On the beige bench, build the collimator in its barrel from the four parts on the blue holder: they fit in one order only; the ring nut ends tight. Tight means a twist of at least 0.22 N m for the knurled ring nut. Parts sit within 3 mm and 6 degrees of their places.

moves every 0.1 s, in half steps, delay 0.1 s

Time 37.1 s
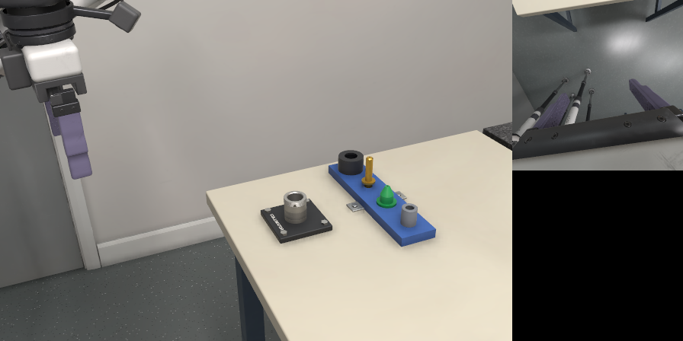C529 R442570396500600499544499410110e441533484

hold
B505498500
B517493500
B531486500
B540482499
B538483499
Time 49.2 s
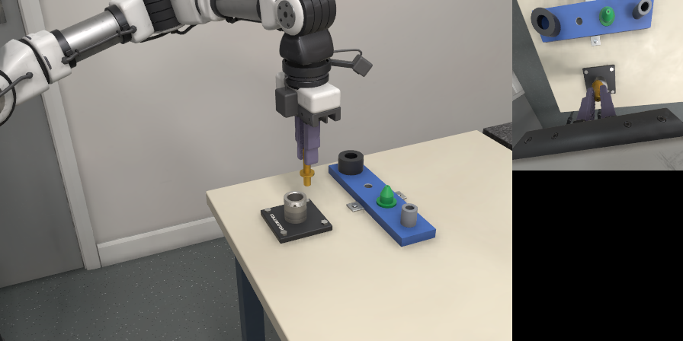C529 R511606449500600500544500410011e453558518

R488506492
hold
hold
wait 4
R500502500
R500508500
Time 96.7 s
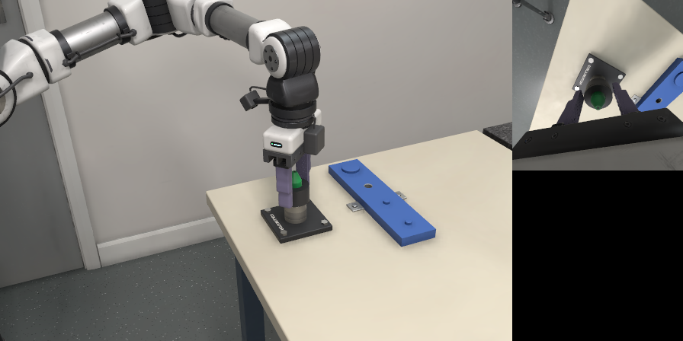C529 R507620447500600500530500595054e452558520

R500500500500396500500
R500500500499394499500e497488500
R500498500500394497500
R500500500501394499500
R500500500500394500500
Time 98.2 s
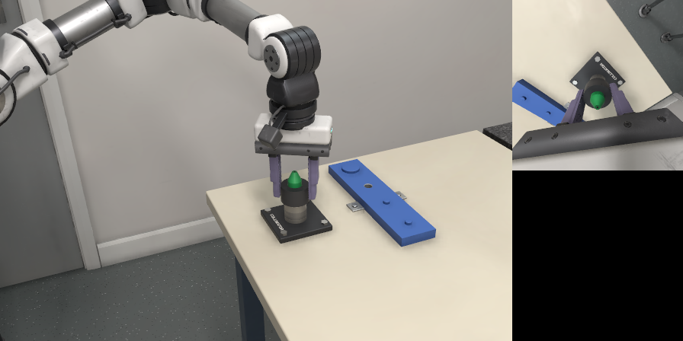C529 R507620447500600500406500535045e451549518

R499500499501602501490
R499500499501604501500
R499500499501604501500e503530508
R499500501500604503500
R500500500500604503500
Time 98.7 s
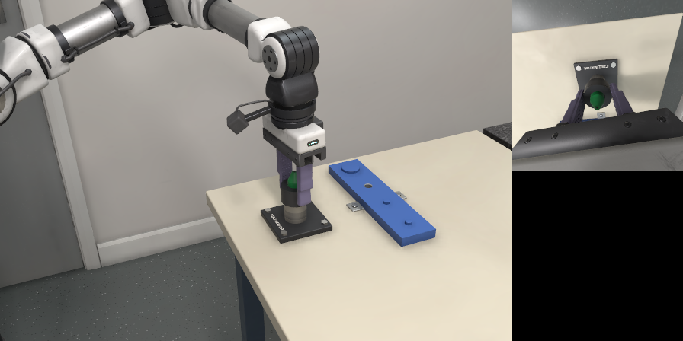C529 R507620447501600500472501596045e452556520

R499500499501604501500
R499500499501604501500
R499500499501604501500
R500500500501604501500
R500500500501604501500
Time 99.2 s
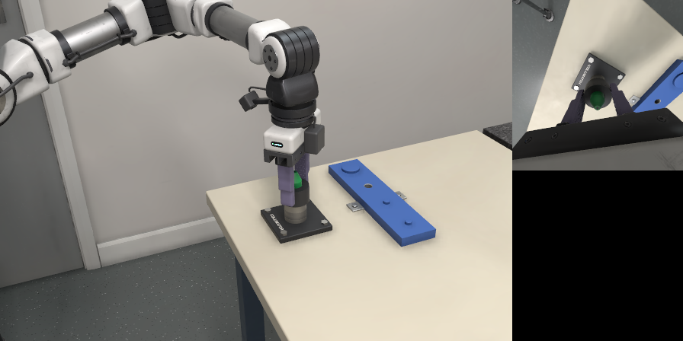C529 R507620447500600499562500579045e452560520

R499500499501604501500
R499500499501604501500
R499498499501604501500
R499498499501604501500
R499498499501602501500
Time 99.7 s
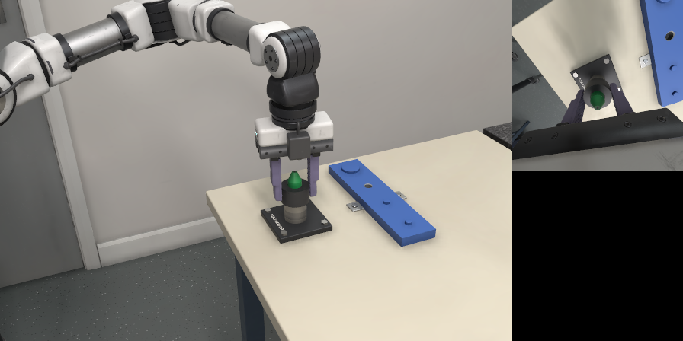C529 R507620447500600500600500496045e453563520

R499498499501602501500
R499498499501604501500
R499498499501602501500
R499498499501594501500
R497498500501582501500
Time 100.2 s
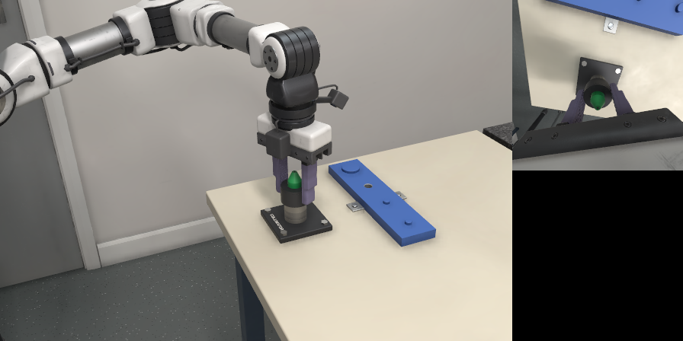C529 R507620447501600500564499423045e453565521

R497498500501568501500
R497498500501556501500
R499498499501546501500e504508496
R499498499501538501500
R497498500501530501500
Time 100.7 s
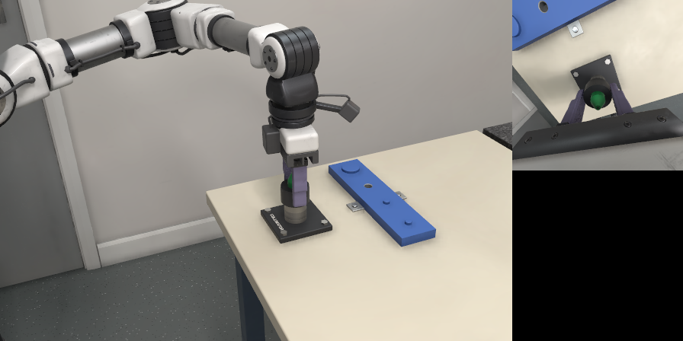C529 R507620447501600499513499401045e453568521

R497498500501526501500
R497498500501522501500
R497498500501518501500
R497498500501516501500
R497498500501518501500
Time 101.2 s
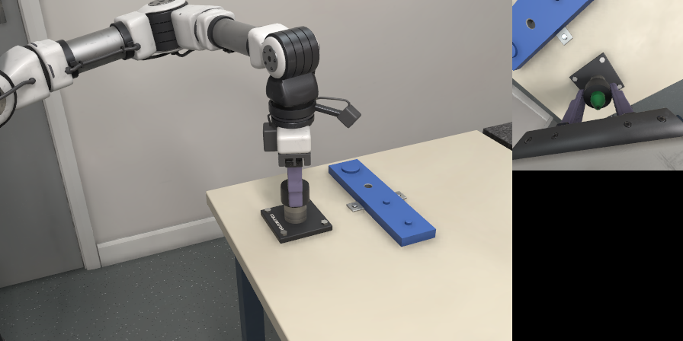C529 R507620447501600499495499400045e453568521

R497498500501518501500
R497498500501516501500
R497498500501512501500
R497498500501510501500
R497498500501508501500
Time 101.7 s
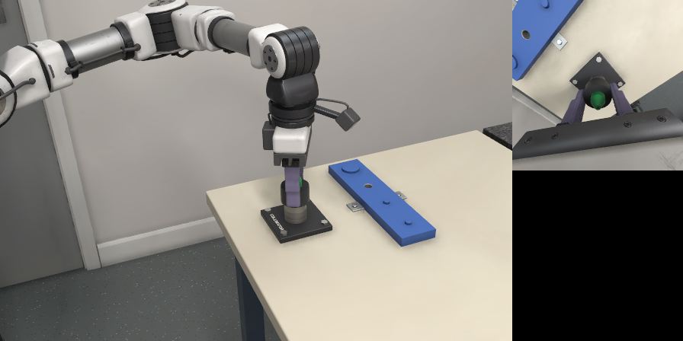C529 R507620447501600499483499402045e453569521

R497498500501508501500
R497498500501506501500
R497498500501506501500
R499498501501508501500
R499498501501508501500
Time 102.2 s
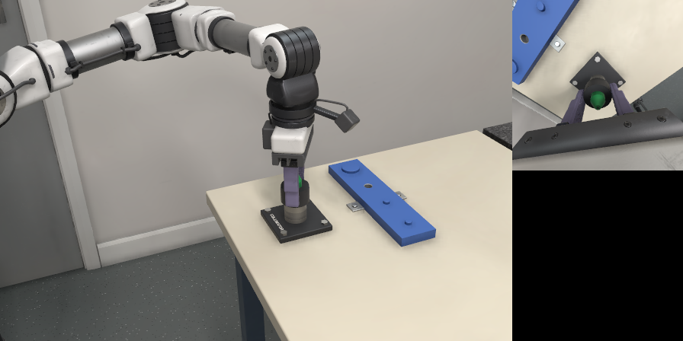C529 R507620447500600499478499403045e454569521

R500498500501506501500
R499498499503506500500
R500498500501508499500
R499498501501508499500
R499498501500508500500
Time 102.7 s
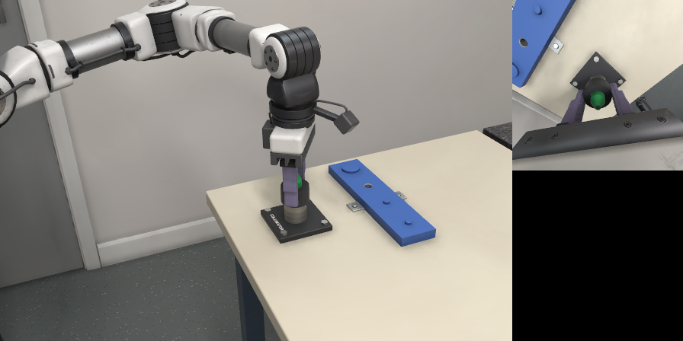C529 R507620447500600500473500404045e454569520

R500498500500508500500
R500498500501508501500
R500498500501508501500
R500500500500498500500
hold
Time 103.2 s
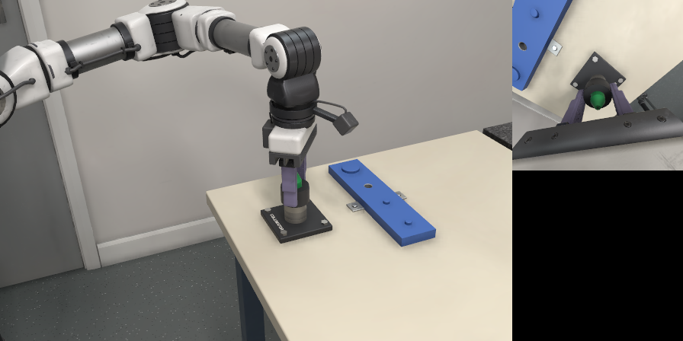C529 R507620447500600500469500405045e454569520

hold
hold
hold
R500500500500498500522
hold
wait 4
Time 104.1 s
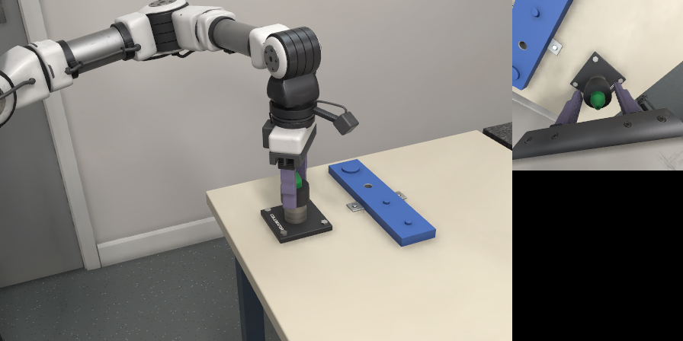C529 R507620447500600500470500404067e454569520

R500494500
R500474500
R500450500
R499424499
R499414499
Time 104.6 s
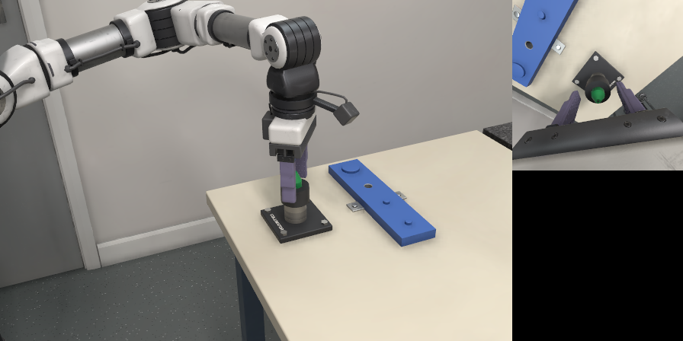C529 R507613447500600500471500404066e454564520

R499420499
R500436500e493454493
R500456500e490454496
R499474501e491466498
R500490500e494484500
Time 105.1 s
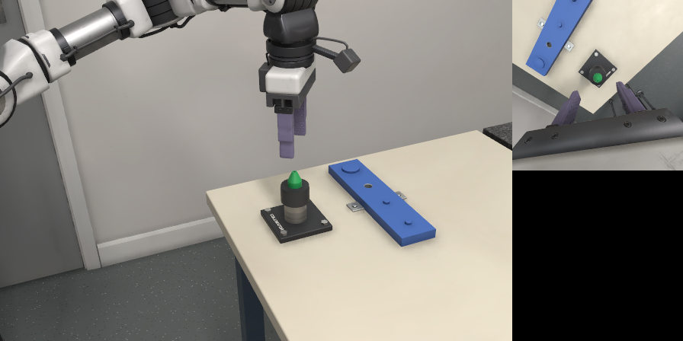C529 R507596447500600500471500404066e452553518

R500498500
hold
hold
hold
hold
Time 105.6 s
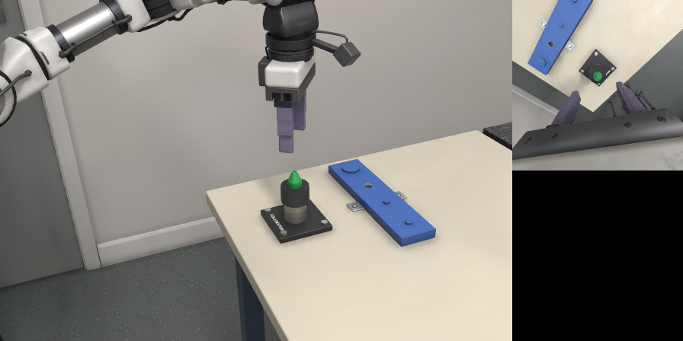C529 R507595447500600500471500404066e452552518

hold
hold
hold
hold
hold
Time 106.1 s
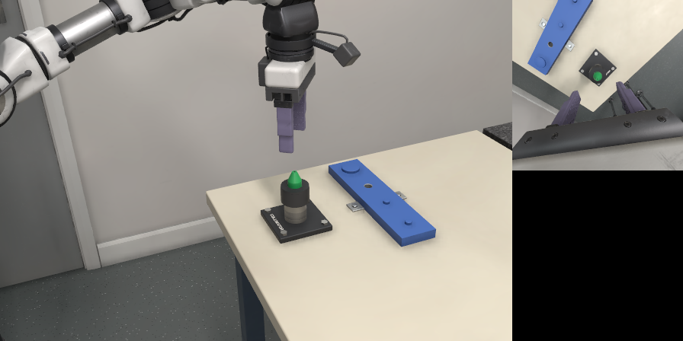C529 R507595447500600500471500404066e452552518

done
